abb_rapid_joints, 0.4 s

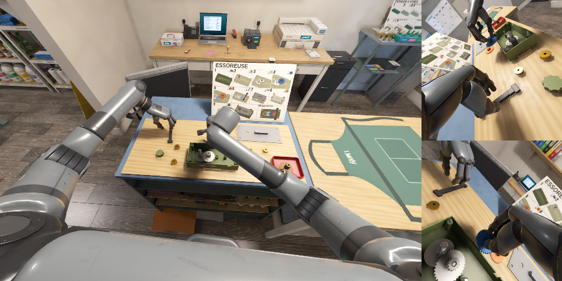R joints 32 16 -50 99 11 -76 42, 564 47 102, 1 0 -100, 94 35 1, 9, tips 17 32 123, 25 58 125, 6 58 125, -13 41 58. L joints 37 46 -27 71 90 -78 -69, 613 286 70, 0 -1 -100, -18 98 0, 25, tips 17 -26 124, 25 -68 124, 6 -67 125, -13 -40 67. Torso joints 746. Base. Head 6 53. Camera 125 8 643, 60 6 -80, 10 -99 0
T_ROB_R: MoveAbsJ [32.4,16.2,-49.5,99.0,11.4,-75.8,41.8], vmax, fine, tool0;
T_ROB_R: g_MoveTo 9.3;
T_ROB_R: Set_thumb [17.0,32.4,123.1];
T_ROB_R: Set_index [24.5,58.3,124.7];
T_ROB_R: Set_middle [5.6,58.0,124.5];
T_ROB_R: Set_ring [-13.4,41.1,58.1];
T_ROB_L: MoveAbsJ [37.0,46.3,-26.6,71.2,89.6,-78.2,-68.7], vmax, fine, tool0;
T_ROB_L: g_MoveTo 25.2;
T_ROB_L: Set_thumb [17.2,-25.8,123.7];
T_ROB_L: Set_index [25.4,-68.0,124.4];
T_ROB_L: Set_middle [5.6,-67.0,124.8];
T_ROB_L: Set_ring [-13.1,-40.2,66.8];
Set_torso [746.2];
Set_base [0.0,0.0,0.0];
Set_head [6.0,53.1];

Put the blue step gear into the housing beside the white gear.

T_ROB_R: MoveAbsJ [22.5,21.3,-52.4,114.5,4.6,-82.3,47.2], vmax, fine, tool0;
T_ROB_R: g_MoveTo 0.0;
T_ROB_R: Set_thumb [18.7,46.5,118.8];
T_ROB_R: Set_index [23.6,49.8,121.8];
T_ROB_R: Set_middle [5.6,49.5,120.7];
T_ROB_R: Set_ring [-13.3,41.9,56.4];
T_ROB_L: MoveAbsJ [37.0,46.2,-26.6,71.1,89.6,-78.2,-68.8], vmax, fine, tool0;
T_ROB_L: Set_thumb [17.3,-25.9,123.7];
T_ROB_L: Set_index [25.5,-67.8,124.4];
T_ROB_L: Set_ring [-13.2,-40.2,66.1];
